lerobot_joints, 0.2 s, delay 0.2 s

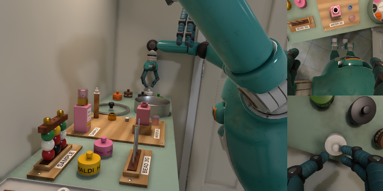R joints 120 83 -92 72 107 -89 -23, 576 -435 936, 0 1 -100, 80 59 1, 21, tips 0 -20 145, 12 18 146, -12 18 146. L joints 157 67 -69 112 -38 106 1, 286 106 1182, 0 0 -100, 0 -100 0, 126, tips 0 75 145, 12 -74 147, -12 -74 147. Torso joints 384. Base. Camera 181 747 1154, 33 -92 -22, -93 -35 8
{"right_j1.pos": 119.6, "right_j2.pos": 83.2, "right_j3.pos": -91.8, "right_j4.pos": 72.1, "right_j5.pos": 106.7, "right_j6.pos": -88.8, "right_j7.pos": -22.7, "right_grip.pos": 17, "right_thumb_x.pos": 0.0, "right_thumb_y.pos": -19.6, "right_thumb_z.pos": 145.3, "right_index_x.pos": 11.5, "right_index_y.pos": 18.4, "right_index_z.pos": 146.4, "right_middle_x.pos": -11.5, "right_middle_y.pos": 18.4, "right_middle_z.pos": 146.4, "left_j1.pos": 157.0, "left_j2.pos": 66.9, "left_j3.pos": -68.7, "left_j4.pos": 112.0, "left_j5.pos": -37.5, "left_j6.pos": 106.3, "left_j7.pos": 1.5, "left_grip.pos": 100, "left_thumb_x.pos": 0.0, "left_thumb_y.pos": 75.1, "left_thumb_z.pos": 145.4, "left_index_x.pos": 11.5, "left_index_y.pos": -74.0, "left_index_z.pos": 146.6, "left_middle_x.pos": -11.5, "left_middle_y.pos": -74.0, "left_middle_z.pos": 146.5, "t1.pos": 384.4, "forward.pos": 0.0, "left.pos": 0.0, "turn_left.pos": 0.0}

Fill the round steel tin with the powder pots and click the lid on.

{"right_j1.pos": 117.0, "right_j2.pos": 84.3, "right_j3.pos": -91.8, "right_j4.pos": 75.8, "right_j5.pos": 106.1, "right_j6.pos": -85.2, "right_j7.pos": -20.3, "right_grip.pos": 5, "right_thumb_x.pos": 0.0, "right_thumb_y.pos": -11.3, "right_thumb_z.pos": 145.3, "right_index_x.pos": 11.5, "right_index_y.pos": 10.2, "right_index_z.pos": 146.5, "right_middle_x.pos": -11.5, "right_middle_y.pos": 10.2, "right_middle_z.pos": 146.5, "left_j1.pos": 157.0, "left_j2.pos": 66.9, "left_j3.pos": -68.7, "left_j4.pos": 111.9, "left_j5.pos": -37.6, "left_j6.pos": 106.3, "left_j7.pos": 1.5, "left_grip.pos": 100, "left_thumb_x.pos": 0.0, "left_thumb_y.pos": 75.1, "left_thumb_z.pos": 145.4, "left_index_x.pos": 11.5, "left_index_y.pos": -74.0, "left_index_z.pos": 146.6, "left_middle_x.pos": -11.5, "left_middle_y.pos": -74.0, "left_middle_z.pos": 146.5, "t1.pos": 384.4, "forward.pos": 0.0, "left.pos": 0.0, "turn_left.pos": 0.0}
